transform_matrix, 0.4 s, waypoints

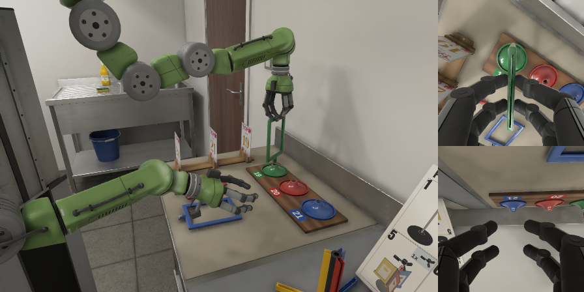R 474 163 120, 79 46 -41, -50 87 0, 33, tips 18 -24 146, 18 25 146, -18 24 147, -18 -25 146. L 539 522 240, 0 0 -100, 88 -47 0, 3, tips 18 10 146, 18 -9 147, -18 -9 146, -18 10 146. Base. Camera 540 -463 541, -20 90 -40, 98 21 -2
right matrix: -0.352 -0.501 0.790 0.474 -0.207 0.865 0.456 0.163 -0.913 -0.002 -0.408 0.120; gripper: 0.033; thumb: 0.018 -0.024 0.146; index: 0.018 0.025 0.146; middle: -0.018 0.024 0.147; ring: -0.018 -0.025 0.146
left matrix: 0.471 0.882 -0.004 0.539 0.882 -0.471 -0.002 0.522 -0.003 -0.003 -1.000 0.240; gripper: 0.003; thumb: 0.018 0.010 0.146; index: 0.018 -0.009 0.147; middle: -0.018 -0.009 0.146; ring: -0.018 0.010 0.146
base: 0.000 0.000 0.000

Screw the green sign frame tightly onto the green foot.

right matrix: -0.350 -0.503 0.790 0.473 -0.207 0.864 0.458 0.163 -0.914 -0.003 -0.407 0.120; gripper: 0.032; ring: -0.018 -0.024 0.146
left matrix: 0.422 0.906 0.005 0.541 0.906 -0.422 -0.002 0.523 0.000 0.005 -1.000 0.238; gripper: 0.000; thumb: 0.018 -0.011 0.134; index: 0.018 0.024 0.127; middle: -0.018 0.019 0.129; ring: -0.018 -0.020 0.128
